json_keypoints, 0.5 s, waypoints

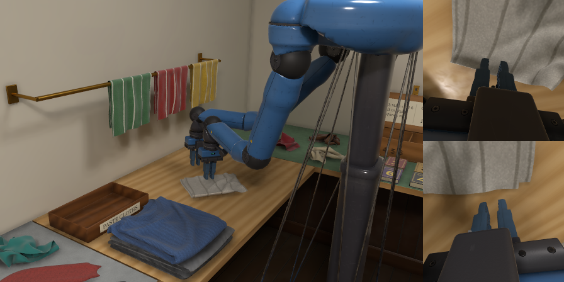R 613 -92 73, 3 5 -100, 56 83 6, 16. L 481 -2 74, 3 5 -100, -56 -83 -6, 16. Base. Camera -343 1296 769, 50 -80 -33, -84 -54 2
{"right": {"points": [609.6, -97.6, 192.5, 602.8, -106.8, 71.7, 622.9, -76.9, 73.7]}, "left": {"points": [477.1, -8.8, 193.3, 470.5, -17.4, 72.5, 490.5, 12.4, 74.6]}, "base": [0.0, 0.0, 0.000]}

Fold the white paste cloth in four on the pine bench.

{"right": {"points": [609.7, -91.5, 193.1, 602.9, -101.6, 72.3, 623.0, -71.7, 74.1]}, "left": {"points": [476.4, -2.9, 193.0, 470.2, -11.9, 72.2, 490.3, 17.9, 74.3]}, "base": [6.3, 61.8, 0.000]}
